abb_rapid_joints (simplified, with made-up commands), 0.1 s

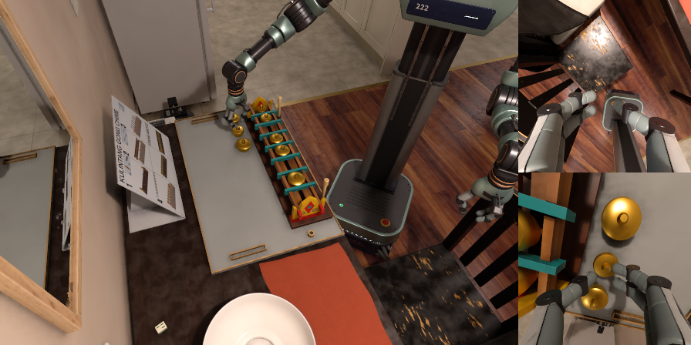R joints 2 44 57 49 -69 1, 361 -600 828, 0 0 -100, 90 -43 0, 22, tips 0 -20 145, 12 19 146, -12 19 146. L joints 21 3 87 2 -108 94, 523 259 967, -1 1 -100, 8 -100 -1, 24, tips 0 21 145, 12 -20 147, -12 -20 146. Torso joints 875. Base. Camera 1272 -36 1800, -56 -29 -77, -46 89 0
T_ROB_R: MoveAbsJ [1.6,44.5,57.2,48.8,-68.7,1.1], v10, fine, tool0;
T_ROB_R: g_MoveTo 21.6;
T_ROB_R: Set_thumb [0.0,-19.8,145.5];
T_ROB_R: Set_index [11.5,18.9,146.5];
T_ROB_R: Set_middle [-11.5,18.9,146.2];
T_ROB_L: MoveAbsJ [20.9,3.0,86.7,2.1,-107.8,94.4], v10, fine, tool0;
T_ROB_L: g_MoveTo 23.5;
T_ROB_L: Set_thumb [0.0,21.0,145.3];
T_ROB_L: Set_index [11.5,-19.6,146.6];
T_ROB_L: Set_middle [-11.5,-19.7,146.4];
Set_torso [875.0];
Set_base [0.0,0.0,0.0];

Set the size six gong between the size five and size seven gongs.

T_ROB_R: MoveAbsJ [1.8,44.3,56.9,48.5,-68.4,1.0], v20, fine, tool0;
T_ROB_R: g_MoveTo 22.1;
T_ROB_R: Set_thumb [0.0,-20.1,144.7];
T_ROB_R: Set_index [11.5,18.7,146.5];
T_ROB_R: Set_middle [-11.5,19.4,146.1];
T_ROB_L: MoveAbsJ [20.9,3.0,86.6,2.2,-107.8,94.4], v10, fine, tool0;
T_ROB_L: g_MoveTo 24.2;
T_ROB_L: Set_thumb [0.0,21.2,145.7];
T_ROB_L: Set_index [11.5,-20.3,146.2];
T_ROB_L: Set_middle [-11.5,-19.4,146.6];
